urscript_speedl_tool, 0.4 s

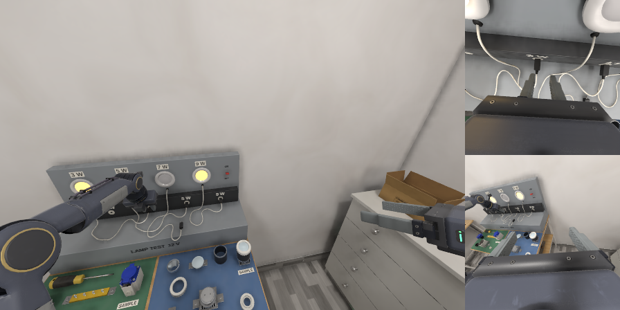R 327 263 264, -51 43 75, 86 20 47, 110. L -373 520 538, -8 91 41, 98 0 19, 30. Base. Camera 594, 0 43 90, 100 0 0

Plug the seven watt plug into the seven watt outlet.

speedl(in_tool([0.000, 0.000, -0.001, 0.00, 0.00, 0.00]), a=5) # right
rq_move(0) # right
speedl(in_tool([-0.119, 0.179, -0.068, -0.01, 0.06, 0.01]), a=5) # left
rq_move(186) # left
set_base([0.000, 0.000, 0.000])
